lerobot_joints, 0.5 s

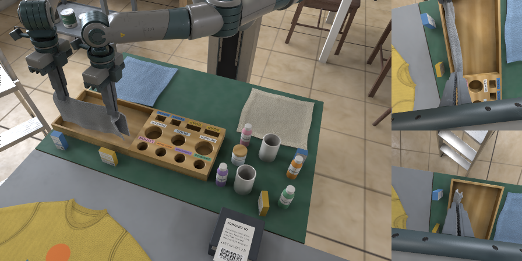R joints 94 39 -85 75 -92 94 -57, 739 -320 922, 9 0 -100, -100 -3 -9, 5. L joints 97 -14 -91 38 93 -91 -36, 735 -140 924, 8 0 -100, -100 -3 -8, 5. Torso joints 592. Camera 1239 329 1579, -61 -24 -76, -38 92 2
{"right_j1.pos": 94.2, "right_j2.pos": 39.3, "right_j3.pos": -85.1, "right_j4.pos": 74.8, "right_j5.pos": -91.9, "right_j6.pos": 93.8, "right_j7.pos": -56.6, "right_grip.pos": 4, "left_j1.pos": 97.4, "left_j2.pos": -13.8, "left_j3.pos": -91.3, "left_j4.pos": 38.1, "left_j5.pos": 92.9, "left_j6.pos": -90.8, "left_j7.pos": -36.3, "left_grip.pos": 4, "t1.pos": 592.2}

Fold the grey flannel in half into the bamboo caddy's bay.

{"right_j1.pos": 93.0, "right_j2.pos": 39.7, "right_j3.pos": -85.3, "right_j4.pos": 75.6, "right_j5.pos": -92.9, "right_j6.pos": 92.1, "right_j7.pos": -56.3, "right_grip.pos": 4, "left_j1.pos": 96.3, "left_j2.pos": -12.7, "left_j3.pos": -91.9, "left_j4.pos": 40.9, "left_j5.pos": 91.3, "left_j6.pos": -88.9, "left_j7.pos": -34.5, "left_grip.pos": 4, "t1.pos": 592.2}
